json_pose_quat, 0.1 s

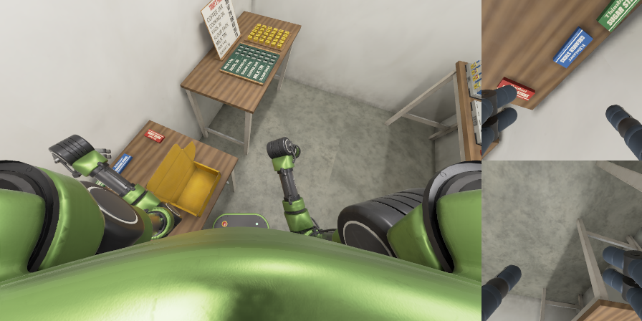R 454 -213 167, 34 1 -94, -1 100 0, 77, tips 0 -48 146, 12 46 147, -12 46 146. L 389 627 293, 38 24 -89, -17 97 18, 84, tips 0 51 146, 12 -50 147, -12 -50 146. Base. Head 0 66. Camera 92 1 910, 41 0 -91, 0 -100 0
{"right": {"position": [0.454, -0.213, 0.167], "rotation": [0.174, -0.003, 0.985, 0.003], "gripper": 0.077, "thumb": [0.000, -0.048, 0.146], "index": [0.012, 0.046, 0.147], "middle": [-0.012, 0.046, 0.146]}, "left": {"position": [0.389, 0.627, 0.293], "rotation": [0.204, -0.063, 0.971, 0.108], "gripper": 0.084, "thumb": [0.000, 0.051, 0.146], "index": [0.012, -0.050, 0.147], "middle": [-0.012, -0.050, 0.146]}, "base": [0.000, 0.000, 0.000], "head": [0.001, 1.152]}

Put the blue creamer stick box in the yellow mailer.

{"right": {"index": [0.012, 0.047, 0.147], "middle": [-0.012, 0.047, 0.146]}, "left": {"position": [0.377, 0.688, 0.281], "rotation": [0.197, -0.050, 0.971, 0.126]}}
